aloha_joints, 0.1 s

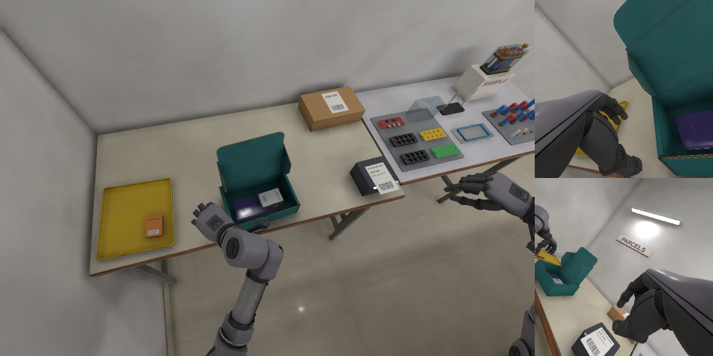R joints 24 24 116 77 -73 -29, 555 -174 1074, 32 52 -79, 41 67 61, 10, tips 15 29 125, 22 64 126, 5 44 74, -11 40 66, -27 38 59. L joints -6 20 126 -23 -92 55, 407 445 933, 14 19 -97, -57 -79 -24, 65, tips 15 -6 124, 24 -86 125, 5 -87 125, -14 -87 121, -36 -87 109. Torso joints 438. Base. Camera 195 296 1634, 48 3 -88, 17 -98 5
[-0.098, 0.352, 2.205, -0.397, -1.606, 0.952, 0.68, 0.015, -0.006, 0.124, 0.024, -0.086, 0.125, 0.005, -0.087, 0.125, -0.014, -0.087, 0.121, -0.036, -0.087, 0.109, 0.418, 0.420, 2.023, 1.343, -1.278, -0.511, 0.11, 0.015, 0.029, 0.125, 0.022, 0.064, 0.126, 0.005, 0.044, 0.074, -0.011, 0.040, 0.066, -0.027, 0.038, 0.059, 0.438, 0.000, 0.000, 0.000]

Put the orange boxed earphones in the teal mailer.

[-0.096, 0.465, 2.138, -0.375, -1.665, 1.116, 0.68, 0.015, -0.007, 0.124, 0.024, -0.087, 0.125, 0.005, -0.087, 0.125, -0.015, -0.087, 0.121, -0.036, -0.087, 0.109, 0.417, 0.419, 2.024, 1.340, -1.278, -0.511, 0.11, 0.015, 0.029, 0.125, 0.022, 0.064, 0.125, 0.005, 0.044, 0.074, -0.011, 0.040, 0.066, -0.027, 0.038, 0.060, 0.438, 0.000, 0.000, 0.000]
